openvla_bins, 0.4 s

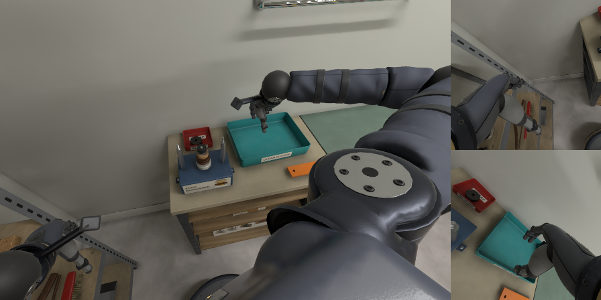R 122 -100 681, 19 63 75, -24 -71 66, 64, tips 15 8 124, 24 86 126, 6 86 125, -10 40 66, -22 39 59. L -340 224 444, 0 64 77, 68 56 -47, 96, tips 15 12 123, 21 -106 124, 4 -106 125, -13 -107 122, -28 -104 102. Base. Head -43 50. Camera 686, 0 -64 -77

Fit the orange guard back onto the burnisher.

230 139 161 123 126 131 170 128 128 128 128 128 128 128 128 128 128 128 128 128 128 128 128 128 128 128 128 128 255 128 128 128 128 128 128 128 128 128 128 128 128 128 128 128 128 128 128 128 128
